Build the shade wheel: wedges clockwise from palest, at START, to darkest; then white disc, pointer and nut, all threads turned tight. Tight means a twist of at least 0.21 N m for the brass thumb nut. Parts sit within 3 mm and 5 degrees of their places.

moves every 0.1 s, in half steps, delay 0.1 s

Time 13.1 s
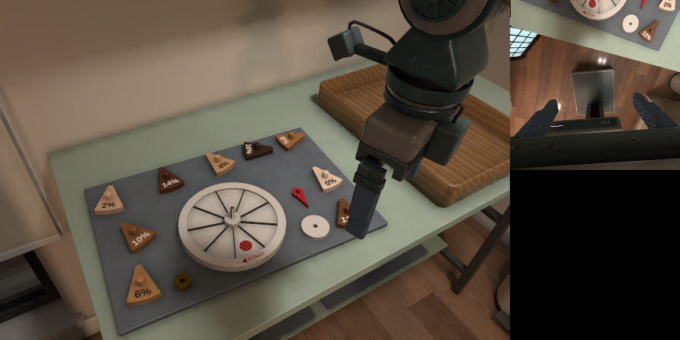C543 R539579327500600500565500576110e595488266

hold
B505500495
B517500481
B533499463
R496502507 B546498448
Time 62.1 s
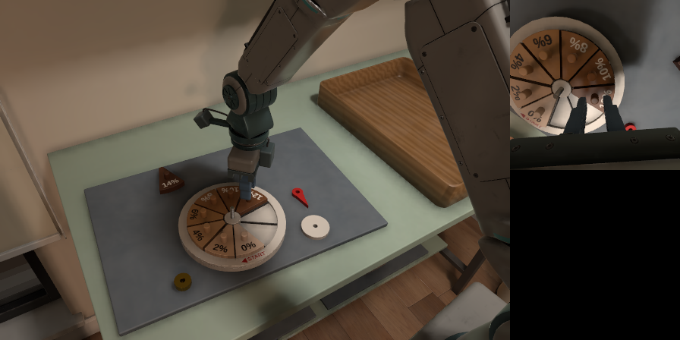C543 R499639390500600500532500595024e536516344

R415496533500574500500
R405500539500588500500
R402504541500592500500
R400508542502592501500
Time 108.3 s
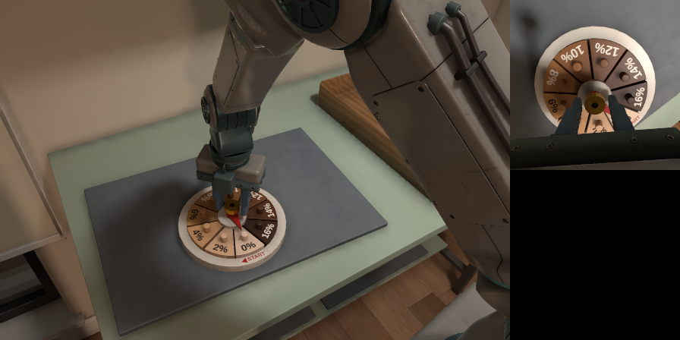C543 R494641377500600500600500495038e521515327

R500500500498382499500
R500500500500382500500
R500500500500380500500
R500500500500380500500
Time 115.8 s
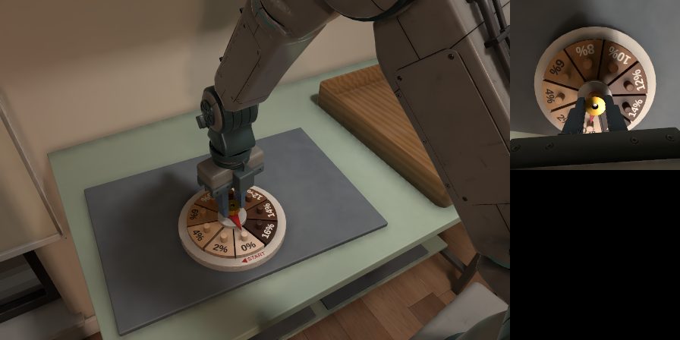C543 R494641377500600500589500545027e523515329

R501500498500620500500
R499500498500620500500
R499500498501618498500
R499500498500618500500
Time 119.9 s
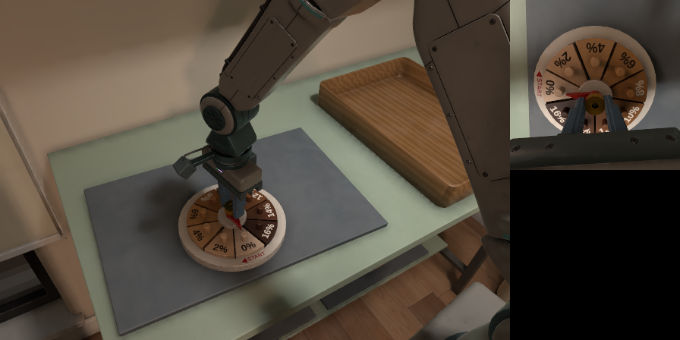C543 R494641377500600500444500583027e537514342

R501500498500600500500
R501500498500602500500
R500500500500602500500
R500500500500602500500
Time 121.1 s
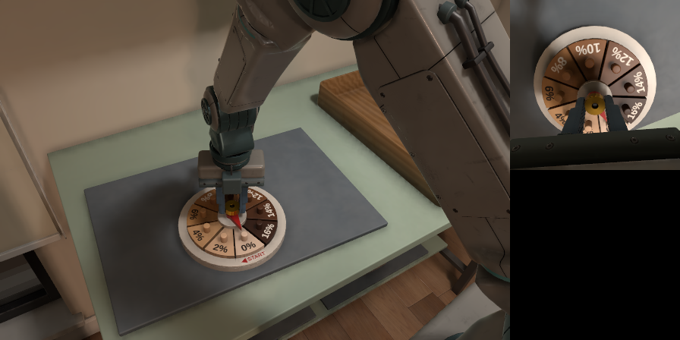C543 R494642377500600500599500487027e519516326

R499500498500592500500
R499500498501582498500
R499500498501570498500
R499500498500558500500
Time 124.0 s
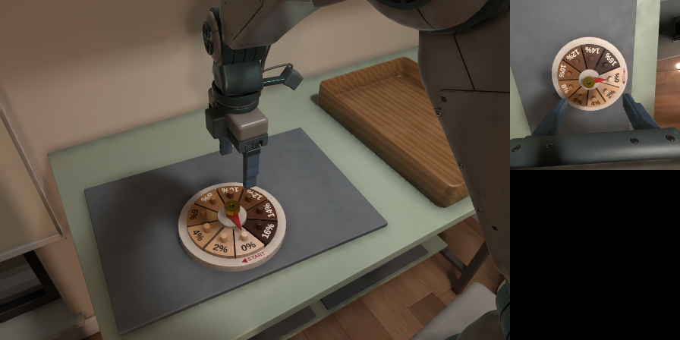C543 R497610373500600500547500412080e528503305

hold
hold
hold
hold
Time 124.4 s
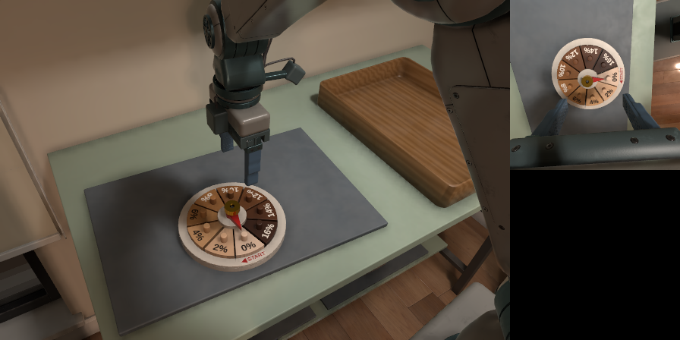C543 R498609373500600500547500412080e528503305

hold
hold
hold
hold
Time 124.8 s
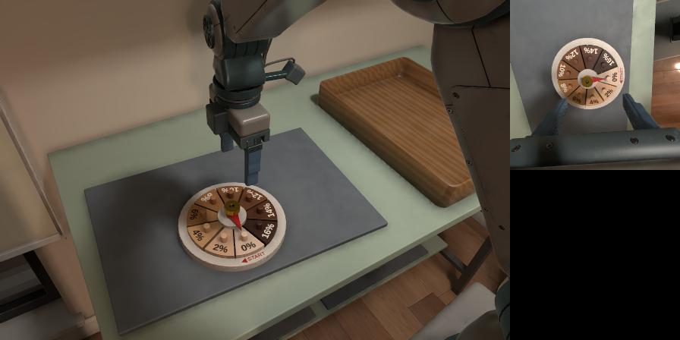C543 R498609373500600500547500412080e527503305

hold
hold
hold
hold
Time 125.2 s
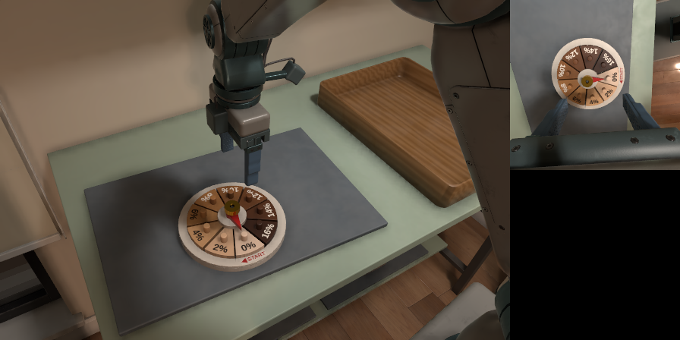C543 R497609373500600500547500412080e527503305

done
